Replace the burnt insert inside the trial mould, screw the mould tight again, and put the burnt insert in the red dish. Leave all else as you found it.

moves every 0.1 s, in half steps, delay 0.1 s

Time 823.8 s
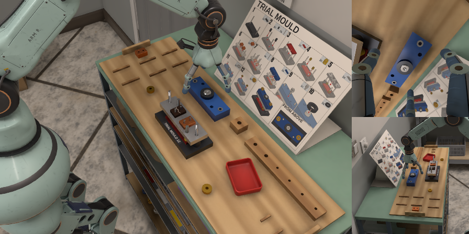C548 R519691456500600500587500550142t500419647i569540647m431540647e446584435

hold
hold
R498484498500490500500t500513500i489493500m511494500
R495468492500478500500
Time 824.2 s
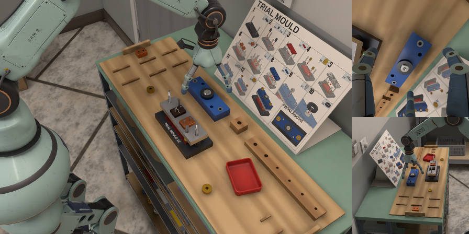C548 R519691456500600500586500551142t500418647i571541646m429541647e446584435

R486456477500466500500t500511500i490494500m509494500
R477454462500458500500t500506500i490495500m509494500
R466458447500452500500t500505500i490494500m510494500
R461466438498450502500t500505500i490494500m510495500
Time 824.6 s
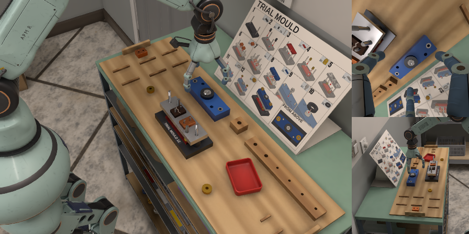C548 R515682450501600501569499572115t500433647i556532647m444532647e441578432

R460474434498448502500t500506500i490494500m510495500
R460480432498448500500t500507500i490494500m510494500
R461488436500452500500t500508500i490494500m510494500
R467492445500458502500t500509499i490494495m510494496
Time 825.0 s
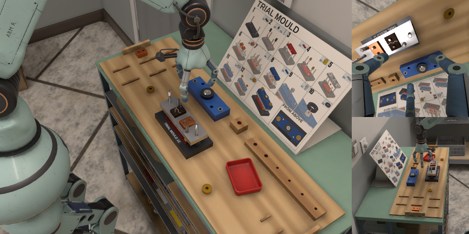C548 R506676436501600500536499593091t500441647i543525647m456526647e432569426

R473496460498472502500t500509500i490494491m510494492
R482498472498484500500t500509500i489494487m511494488
R491498485498492500500t500511496i496498494m507496492
Rt500512492i496498495m504498495
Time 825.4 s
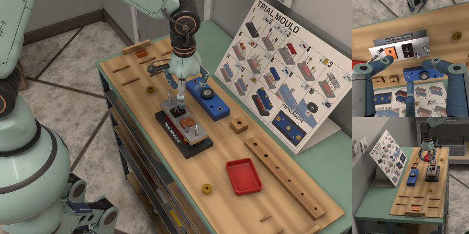C548 R501675428501600500517500598059t500455646i529517635m471517636e427565422

Rt500512489m502499497
Rt500511493i497498498m502499498
Rt500510499i491495495m509494495
Rt500499500i500500499m500500499
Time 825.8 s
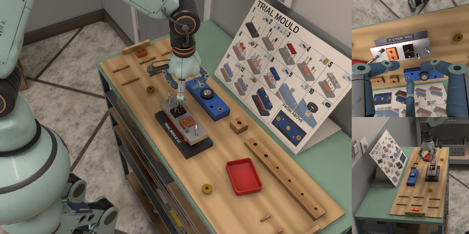C548 R501675428500600500517500598043t500470637i525514632m475515632e427565422

Rt500499496
Rt500498496
Rt500500498
Rt500500499
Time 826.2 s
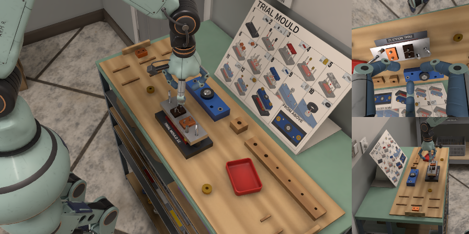C548 R501675428500600500517500598047t500469633i527515632m473516632e427565422

R498502498
R485512491
R473524484
R475536486
R487546491
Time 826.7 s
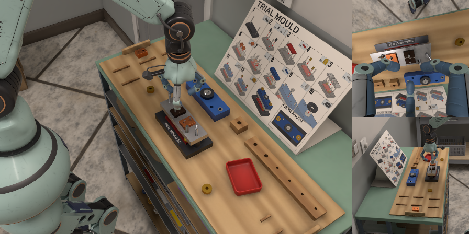C548 R497680425500600500517500598047t500469633i527515632m473516632e427565422

R496552496
R500552498
R500544500
R498532500
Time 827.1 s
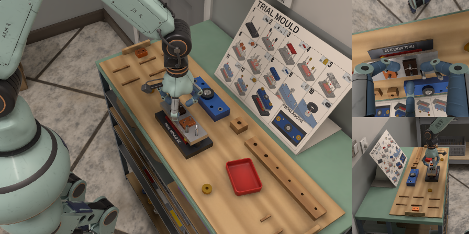C548 R496691424500600500517500598047t500469633i527515632m473516632e432568422

R496516500
R494506499
R494500499
Rt500501500i497498499m503498499
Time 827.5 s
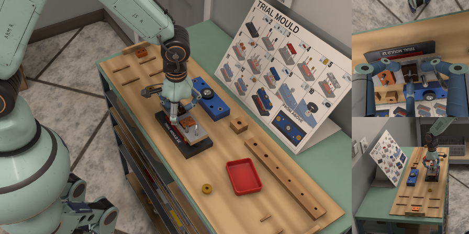C548 R495693424500600500517500598046t500469633i527515632m473516632e433569423

Rt500505498i493496497m507496497
Ri493496497m507496497
Rt500506498i492496497m509495496
Rt500505498i494497497m509494495
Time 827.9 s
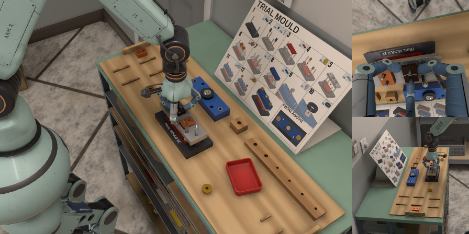C548 R495693424500600500517500598037t500472632i520512629m476515631e433569423

Rt500508497i493496497m511493495
hold
hold
R498482500m511492495
R498464500
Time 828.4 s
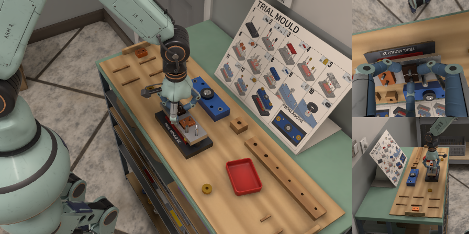C548 R495693424500600500517500598037t500472632i520512630m476514632e433569423

R496452498t500508496i493495496m510493495
R496450498502502502500
R505444492504518502500t500505499i495497499m507496497
R517442483504536502500t500504500i496498500m505498499
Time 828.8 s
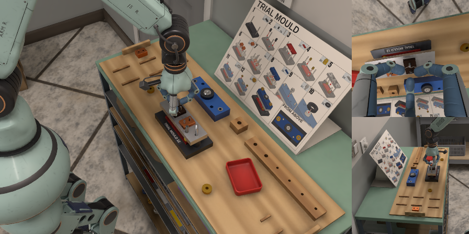C548 R495683424500600501519499598018t500480629i513508627m486508627e427565421

R526458474504542502500t500500504i502501506m499501506
R520482482t500501504i502501506m498501506
R506498495500506500500t500503503i500500504m500500504
R500500500t500505501i497498501m503498501
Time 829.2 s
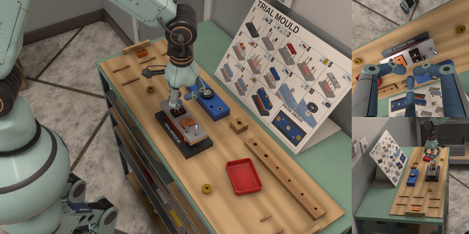C548 R499676420499600503540498591017t500482632i513508632m487508632e427564419

R500500500500500500500t500505500i496498500m504498500
R500500500t500505500i496498500m504498500
Rt500505500i496498500m504497500
Rt500505500i496497500m504497500
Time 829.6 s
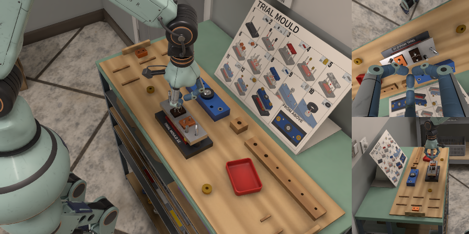C548 R499676420499600503541498591006t500489633i509505633m491505633e427564419

Rt500494500i506503500m494503500
R498504504500494500500t500481500i517510500m483510500
R495508508498486500500t500479500i519511500m481511500
R493510511498480498500
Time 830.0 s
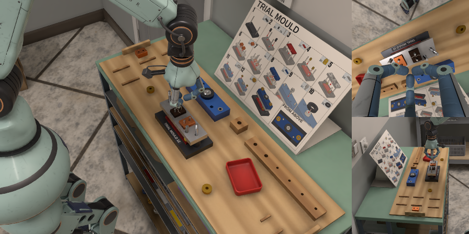C548 R499676421499600503538498593025t500479633i517510633m483510633e427564420

R491512513498478498500
R491512513498478500500
R491512511498478500500
R493510509498482500500
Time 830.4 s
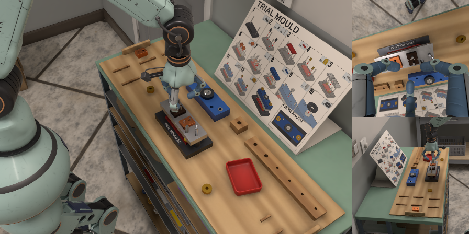C548 R497678423500600501524499597046t500469633i527515633m473515633e426564421

R493510507498488500500
R498522504500494498500
R500536500
R500542500500500500500
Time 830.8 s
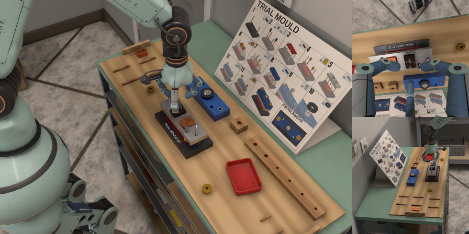C548 R496683425500600500514500599046t500469633i527516633m473515633e428565422

R500542500
R500536500
R500528500
R498516500
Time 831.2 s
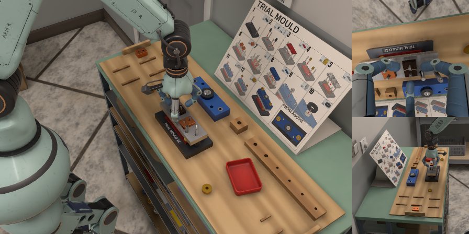C548 R496691425500600500514500599046t500469633i527516633m473515633e433568422

R496506498
R496502498
hold
hold
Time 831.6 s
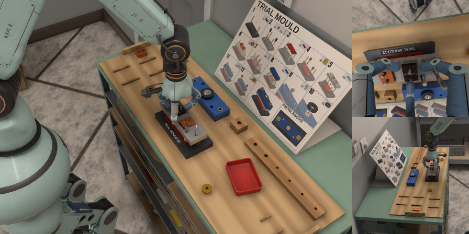C548 R495693424500600500514500599047t500469633i527516633m473515633e433568422

hold
R500502500
R500504500
hold
R500504500
R500504500
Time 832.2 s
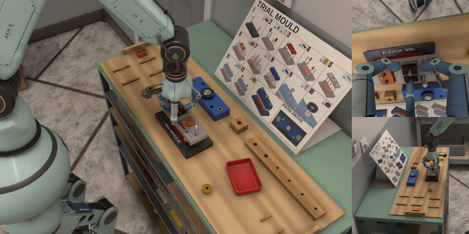C548 R495693424500600500514500599047t500469633i527516633m473515633e433569422

R500500500
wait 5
Rt500503500i496498500m504498500
hold
Rt500504500i496498500m502499500
Rt500506500i496497500m499501500
R498502500t500501500i496497500
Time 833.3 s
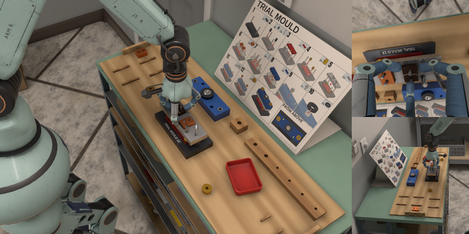C548 R495693424500600500514500599040t500472633i523513633m475514633e433569422

Ri496497500
Rt500501499i498499499m503498499
Rt500506497i493496496m509495496
Rt500511495i489494493m514492493
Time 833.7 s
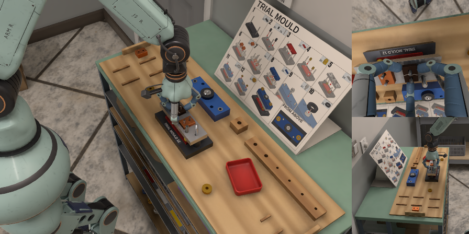C548 R495693424500600500514500599038t500473633i521512633m474515633e433569422

R500500502t500512494i487492491m514491492
hold
hold
R498500500500500500500
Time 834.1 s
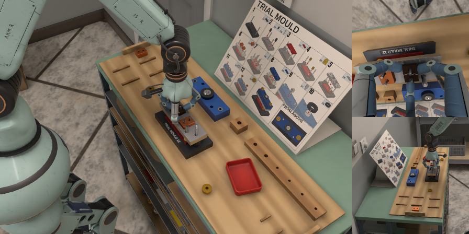C548 R496693424500600500514500599035t500474633i520512632m477513632e433569423

Ri487491491
hold
hold
Rm511493494
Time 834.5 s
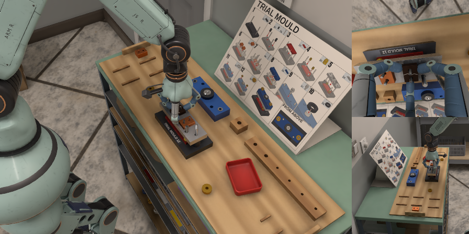C548 R495693424500600500514500599035t500474633i520512632m477513632e433569423

hold
R500498500
R500494500
R500490500i487490490m511494494
R498488500
R498486500
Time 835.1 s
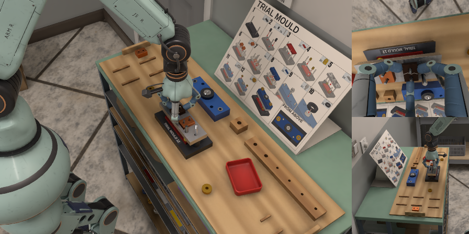C548 R496692425500600500514500599034t500474633i520512632m478512631e432568422

R498486500i488489490
R498484500
R498482500
R498482500t500511493i488488490m509496496
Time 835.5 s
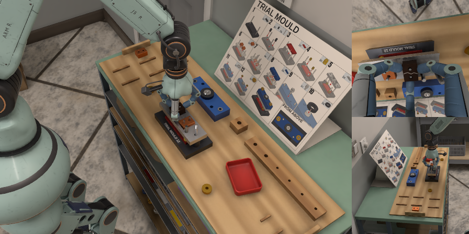C548 R495689425500600500514500599032t500474633i520512632m480511630e431567422

R500482500t500510494i490489491m504499498
R502480500t500508495i492490493m502500500
R502482500t500509494i490489491m504499499
R500484500t500510494i489488490m505498498
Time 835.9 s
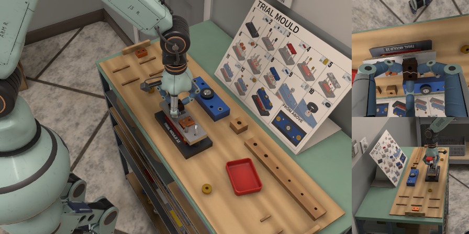C548 R495685425500600500514500599033t500474633i521512632m480511631e429566422

Rt500511493i488487489m507497497
hold
hold
R502478498502510500500m506498497
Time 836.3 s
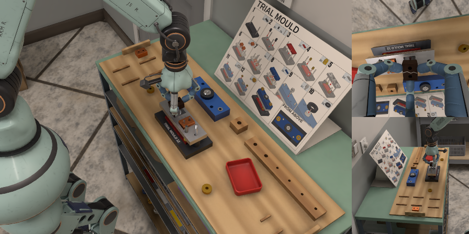C548 R495684425500600500514500599032t500474633i521512632m481511631e428565422

R507458493502522502500
R520450476504540502500
R540454459506556503500t500512493i487486489m505498498
R557472443508566505500
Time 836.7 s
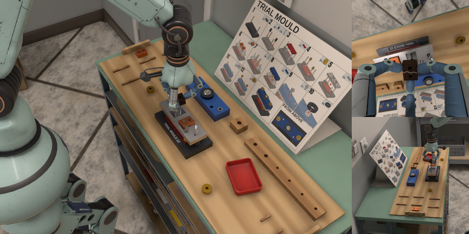C548 R499676421500600502535498593032t500474633i521512632m481511631e427564419

R566492431507572507500
R569508428505572506500
R569516428505572506500i488486489m504498499
R568524430505574506500
